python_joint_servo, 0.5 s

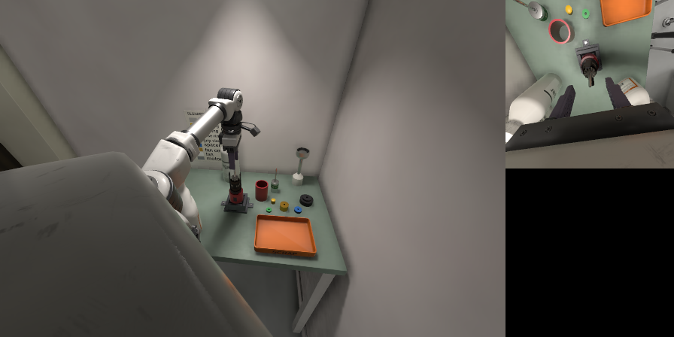R joints -94 106 80 70 78 105 70, 557 505 1132, -1 0 -100, -75 -66 1, 57. Torso joints 670. Base. Head 46 35. Camera 231 63 1479, 57 59 -57, 72 -69 0
arm.servo_j([-1.646, 1.852, 1.395, 1.219, 1.366, 1.834, 1.229])
arm.gripper.move(0.057)
torso.move(0.670)
base.move(0.000, 0.000, 0.000)
head.move(0.805, 0.610)

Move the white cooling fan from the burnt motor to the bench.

arm.servo_j([-1.683, 1.758, 1.453, 1.324, 1.423, 1.737, 1.190])
